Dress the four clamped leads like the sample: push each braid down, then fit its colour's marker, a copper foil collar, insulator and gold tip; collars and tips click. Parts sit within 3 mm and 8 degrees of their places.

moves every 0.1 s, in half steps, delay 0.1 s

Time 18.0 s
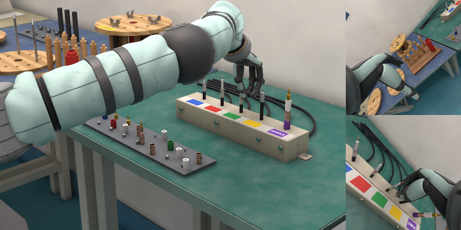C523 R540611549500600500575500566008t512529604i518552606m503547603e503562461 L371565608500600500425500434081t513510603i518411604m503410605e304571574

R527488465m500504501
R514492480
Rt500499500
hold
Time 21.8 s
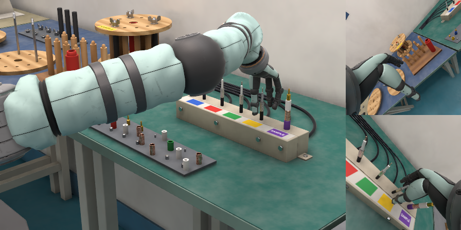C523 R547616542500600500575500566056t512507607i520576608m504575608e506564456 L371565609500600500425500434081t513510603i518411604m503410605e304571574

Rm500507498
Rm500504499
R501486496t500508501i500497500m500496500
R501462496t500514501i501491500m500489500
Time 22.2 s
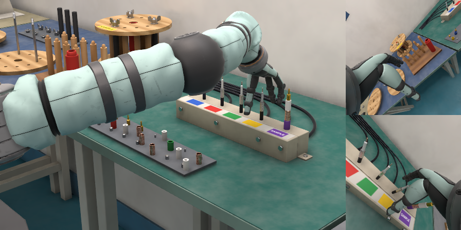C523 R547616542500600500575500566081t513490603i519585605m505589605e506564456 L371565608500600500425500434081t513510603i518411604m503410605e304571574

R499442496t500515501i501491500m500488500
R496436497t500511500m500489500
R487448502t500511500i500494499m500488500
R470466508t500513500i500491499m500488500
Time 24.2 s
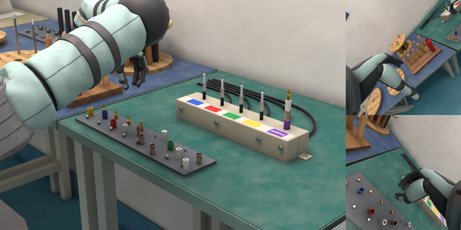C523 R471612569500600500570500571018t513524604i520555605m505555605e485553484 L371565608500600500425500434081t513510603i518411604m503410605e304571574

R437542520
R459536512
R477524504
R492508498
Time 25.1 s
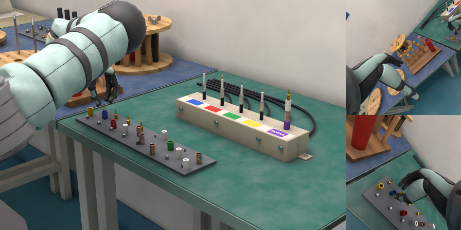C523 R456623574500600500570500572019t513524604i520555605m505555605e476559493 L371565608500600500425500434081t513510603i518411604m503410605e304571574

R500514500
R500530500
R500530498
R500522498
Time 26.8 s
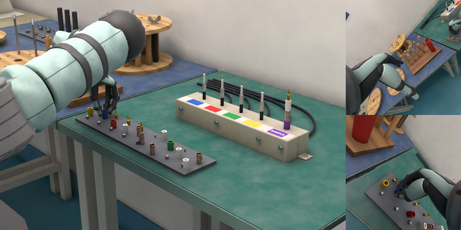C523 R456630575500600500570500572009t513528605i520549605m506550605e475563495 L371565608500600500425500434081t513510603i518411604m503410605e304571574

Ri500498499m500497499
Rt500506499i500497499
R499492496
R501472496
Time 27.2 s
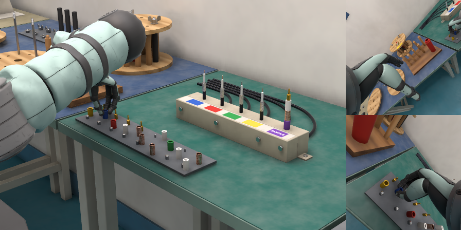C523 R456630575500600500570500572007t513531604i520550605m506550605e475563495 L371565608500600500425500434081t513510603i518411604m503410605e304571574

R505450497
R517428495500502500500e507468487
R534414495500504500500e512466482
R553416492500504500500
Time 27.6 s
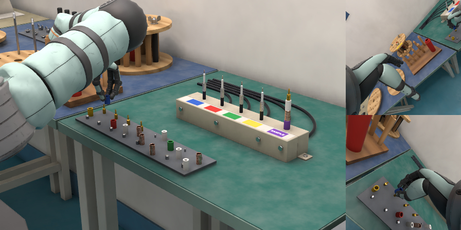C523 R459618575500600500570500571007t513531605i520550605m506550605e476558493 L371565608500600500425500434081t513510603i518411604m503410605e304571574

R569428491500504500500
R583442492500504500500
R591454494500504500500
R595466495500504500500
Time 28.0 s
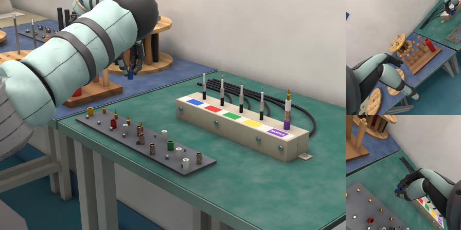C523 R475603574500600500572500569007t513531605i520550605m506550605e481551486 L371565608500600500425500434081t513510603i518411604m503410605e304571574

R596474497500504498500
R598480499500504498500
R600486502500504500500
R597494505
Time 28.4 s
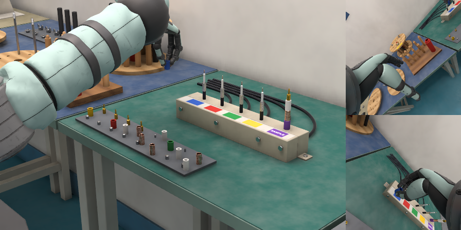C523 R497598574500600500574500567007t513531605i520550605m506550605e486552483 L371565608500600500425500434081t513510603i518411604m503410605e304571574

R590500508500502498500
R569502510
R543504509
R520500504
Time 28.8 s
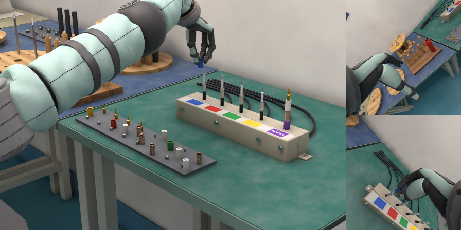C523 R515599576499600499575501566007t513531605i520550605m506550605e484558486 L371565608500600500425500434081t513510603i518411604m503410605e304571574

R504498499t501506498m499496498
hold
hold
R497514493
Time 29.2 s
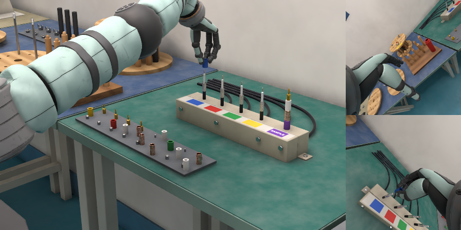C523 R517599577500600500575500566006t513531604i520550605m505550605e483559488 L371565608500600500425500434081t513510603i518411604m503410605e304571574

R495530493
R495542493
R497548495
R499554496
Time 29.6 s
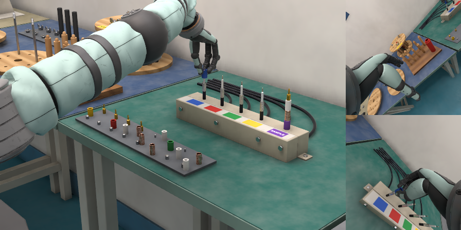C523 R517607577500600500575500566006t513531604i520550605m505550605e485562487 L371565608500600500425500434081t513510603i518411604m503410605e304571574

R499554496
R499546496
R499530496
R499514496
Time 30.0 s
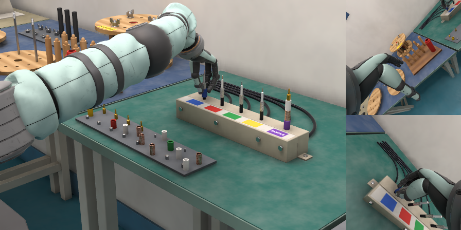C523 R517619576500600500575500566006t513531604i520550605m505549605e486568487 L371565608500600500425500434081t513510603i518411604m503410605e304571574

hold
hold
hold
Rt500504499m500498500
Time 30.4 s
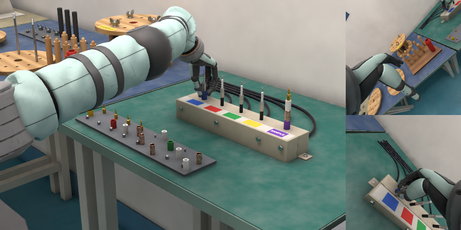C523 R516620576500600500575500566006t513531604i520550605m505549605e487569487 L371565608500600500425500434081t513510603i518411604m503410605e304571574

Rt500501500i500499500m500499500
R499496496t500499500i500501500m500501500
Rt500499500i500502500
Rt500498500i500502500m500502500
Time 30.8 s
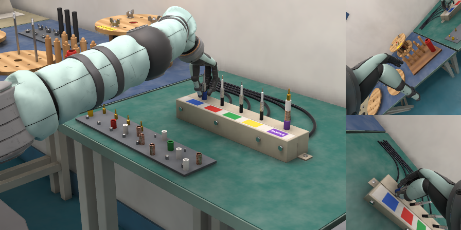C523 R516620576500600500575500566008t513529605i520550605m505550605e487569487 L371565608500600500425500434081t513510603i518411604m503410605e304571574

Rt500498500i500503500m500503500
Rt500496500i500503500m500504500
Rt500496500
Rt500496500
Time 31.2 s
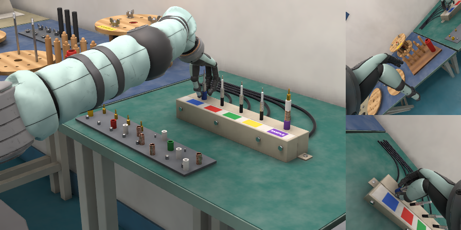C523 R516620576500600500575500566014t513527605i520554605m505554605e487569487 L371565608500600500425500434081t513510603i518411604m503410605e304571574

hold
Ri500501500
hold
R499492496
R499470496
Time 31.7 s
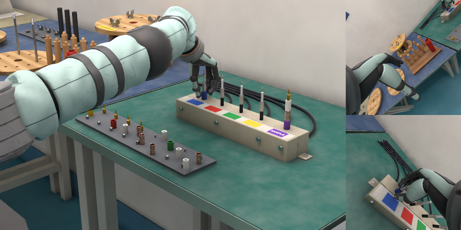C523 R516620576500600500575500566018t513524605i520555605m505555605e487569487 L371565608500600500425500434081t513510603i518411604m503410605e304571574

R499448496
R499432496m501500500
R497426495
R487442491500502500500
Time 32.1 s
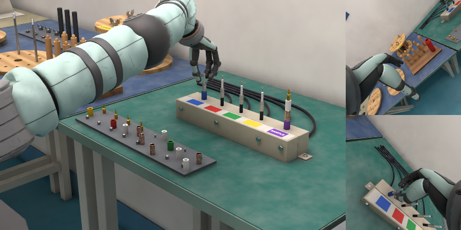C523 R516608576500600500575500566019t513524605i520555605m505555605e486564487 L371565608500600500425500434081t513510603i518411604m503410605e304571574

R474464489500506500500
R449480482500508500500e507480485
R422494472500510500500
R409502467502512500500
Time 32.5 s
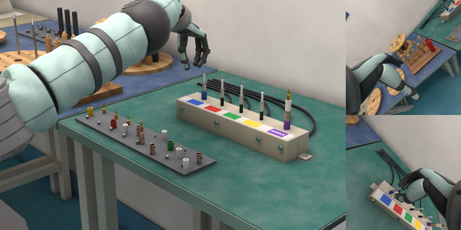C523 R508601574500600500578500562019t513524605i520555605m506555605e486557484 L371565608500600500425500434081t513510603i518411604m503410605e304571574

R405512467500514500500
R405520467500514502500
R404526469500514502500
R408534469498514502500
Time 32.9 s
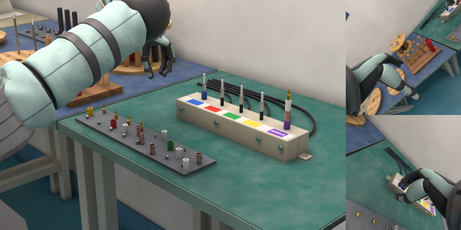C523 R487605567500600501584499554019t513524605i520555605m506555605e486551481 L371565608500600500425500434081t513510603i518411604m503410605e304571574

R412542470498512502500
R420552472500512502500
R431558476500510500500
R453552482500506500500e487530524
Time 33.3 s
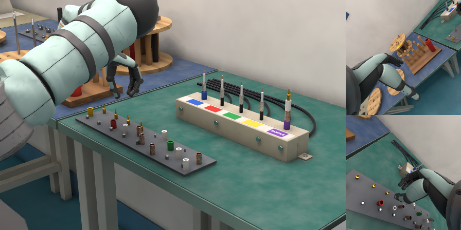C523 R468616562500600501589499545019t513524605i520555605m506555605e482550486 L371565608500600500425500434081t513510603i518411604m503410605e304571574

R474538489
R489518494
R496504497
hold
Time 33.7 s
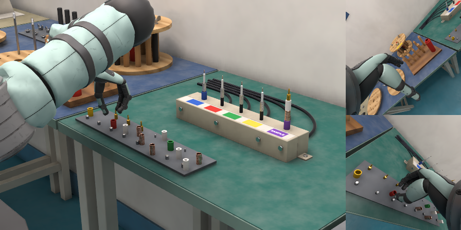C523 R463623560500600500590500544019t513524605i520555605m506555605e480554489 L371565608500600500425500434081t513510603i518411604m503410605e304571574

hold
hold
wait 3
R502496498
hold
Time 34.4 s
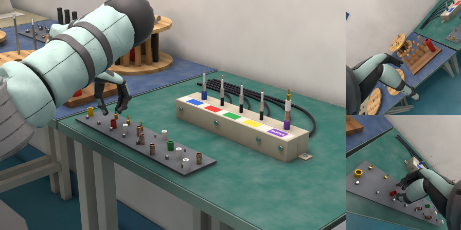C523 R463623560500600500590500544019t513524605i520555605m506555605e480555489 L371565608500600500425500434081t513510603i518411604m503410605e304571574

hold
hold
R499514496
R499528496
R501526496
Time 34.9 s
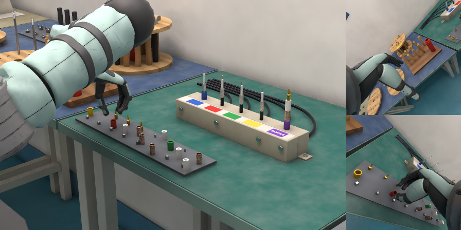C523 R463625560500600500590500544019t513524605i520555605m506555605e480555490 L371565608500600500425500434081t513510603i518411604m503410605e304571574

R501520496
hold
R500500498
hold
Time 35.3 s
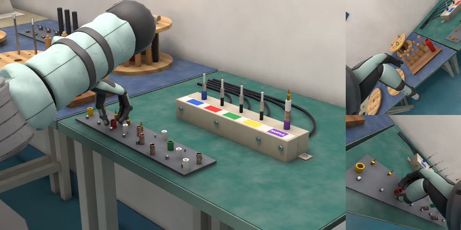C523 R463630560500600500590500544019t513524605i520555605m506555605e480558490 L371565608500600500425500434081t513510603i518411604m503410605e304571574

hold
Rt500503500i500498500m500498500
Rt500505500i500496500m500496500
Rt500505500
Rt500505500i500496500m500496500
Rt500505500i500496500m500496500
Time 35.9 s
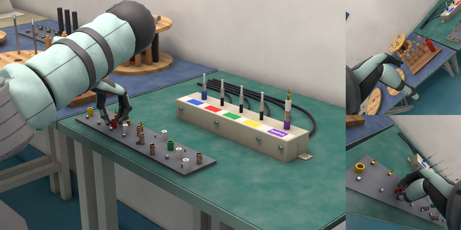C523 R463630560500600500590500544012t513527605i520552605m506552605e480559490 L371565608500600500425500434081t513510603i518411604m503410605e304571574

Rt500505500i500496500m500495500
Rt499500500i500495500m500501500
Rt500504498i499499499m499499499
Rt500509497i499498499m499497498
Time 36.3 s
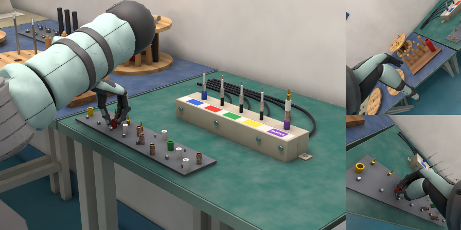C523 R463630560500600500590500544008t513529605i521549606m506549606e480558490 L371565608500600500425500434081t513510603i518411604m503410605e304571574

Rt501508497i499500499
Rt500506498m500497499
Rt500505499i499498499
R499492496i499497499
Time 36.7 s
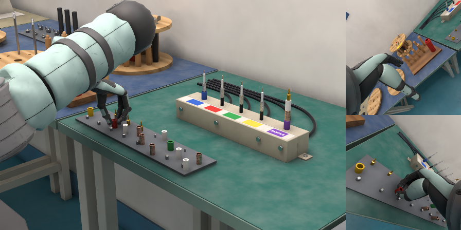C523 R463630560500600500590500544007t513531604i520550605m505550605e480558490 L371565608500600500425500434081t513510603i518411604m503410605e304571574

R501472496
R505446497500496500500
R519424496500492500500
R537412497500490500500
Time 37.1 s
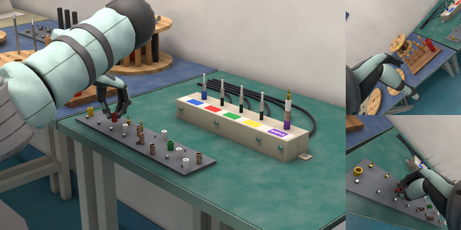C523 R463624560500600500589500545007t513530605i520550605m505550605e480555489 L371565608500600500425500434081t513510603i518411604m503410605e304571574

R558418497500490500500
R576430497500490500500e533484460
R588444497500490500500
R596456499500488500500
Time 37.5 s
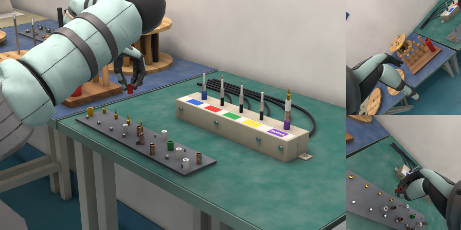C523 R476607560500600500585500552007t513530605i520550605m505550605e486547480 L371565608500600500425500434081t513510603i518411604m503410605e304571574

R598468499500488500500
R600474502500490500500t500506498i500497499
R601482504500490498500t500507498m500497499
R600488508500490498500
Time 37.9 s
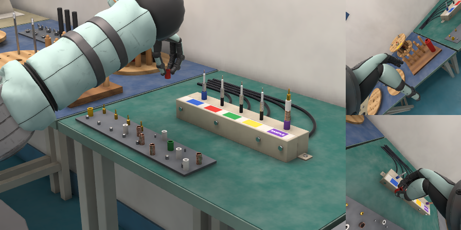C523 R498599561499600500581501559007t513530605i520550605m505550605e492548472 L371565608500600500425500434081t513510603i518411604m503410605e304571574

R600494512502490498500m500496499
R593500513502492498500
R573502513
R547504511
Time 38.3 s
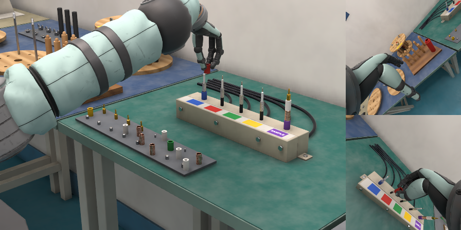C523 R520599563500600500576500565006t513531605i520550605m505550605e494554473 L371565608500600500425500434081t513510603i518411604m503410605e304571574

R521502506
hold
R499498496500500500500
hold
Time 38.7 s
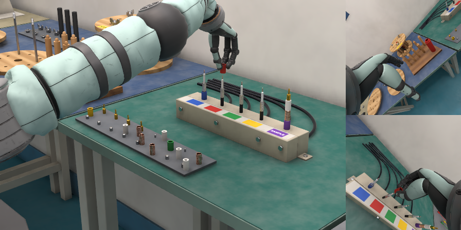C523 R527599566500600500576500565006t513531605i520550605m505549606e493557476 L371565608500600500425500434081t513510603i518411604m503410605e304571574

hold
hold
R498496498
R499504496
R497520493
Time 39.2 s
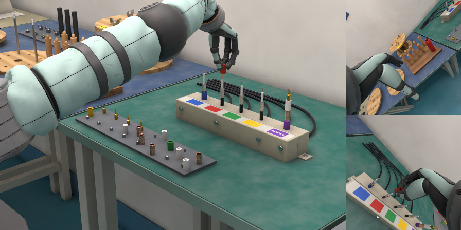C523 R527600566500600500576500565006t513531605i520550605m505549606e493557477 L371565608500600500425500434081t513510603i518411604m503410605e304571574

R497534493
R497544495
R498550498
R498556498
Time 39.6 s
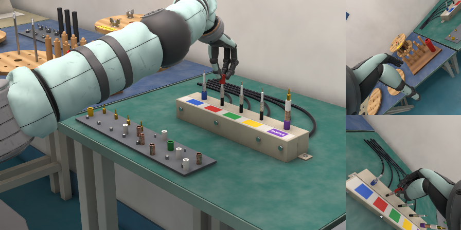C523 R526607565500600500576500565006t513531605i520550605m505549606e494560476 L371565608500600500425500434081t513510603i518411604m503410605e304571574

R499550496
R499538496
R498522498
hold
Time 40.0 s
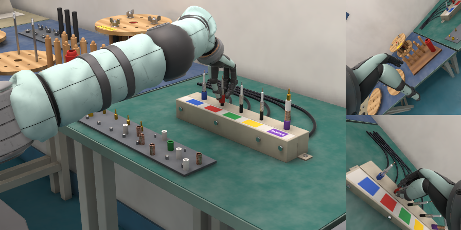C523 R526618565500600500576500565006t513530605i520550605m505549605e496566476 L371565608500600500425500434081t513510603i518411604m503410605e304571574

hold
hold
hold
Rt500503499i500499500m500498499
Rt500501500i500500501m500499500
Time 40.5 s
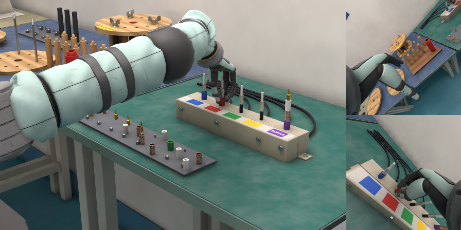C523 R526620565500600500576500565006t513530605i520550605m505549605e496566476 L371565608500600500425500434081t513510603i518411604m503410605e304571574

Rt500499500i500501500m500501500
Rt500498500i500502500m500502500
Rt500498500i500503500m500503500
Rt500497500i500503500m500503500
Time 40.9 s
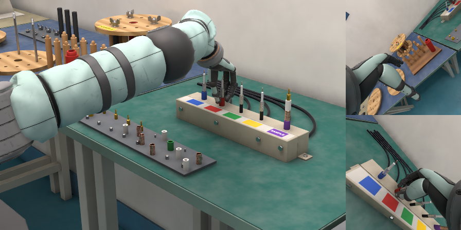C523 R526620565500600500576500565010t513528605i520551605m506551606e496566476 L371565608500600500425500434081t513510603i518411604m503410605e304571574

Rt500495500i500504500m500504500
Ri500502500
hold
hold
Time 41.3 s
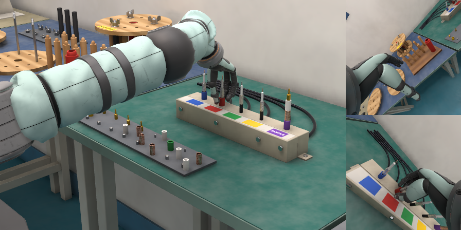C523 R526620565500600500576500565018t513524605i520555605m506555606e496566476 L371565608500600500425500434081t513510603i518411604m503410605e304571574

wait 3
R499496496
R499482496
R499458496
R499436496
